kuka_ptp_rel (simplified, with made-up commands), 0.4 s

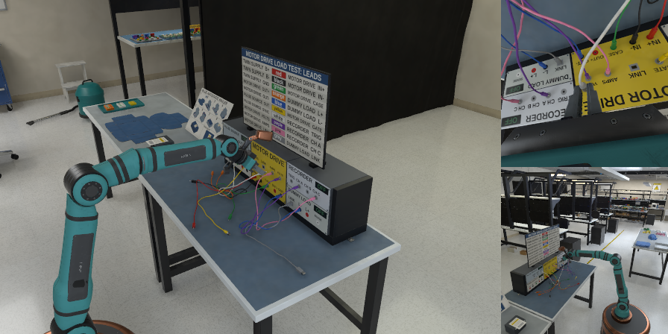R joints 4 11 85 -9 39 12, 924 -75 221, 70 -14 -70, 20 98 0, 10. Camera -125 -1305 1070, 56 69 -46, 77 -64 -2

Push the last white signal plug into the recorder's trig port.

PTP_REL {A1 4.85, A2 3.35, A3 -2.36, A4 8.75, A5 -0.82, A6 -11.83}
GRIP(0.0)
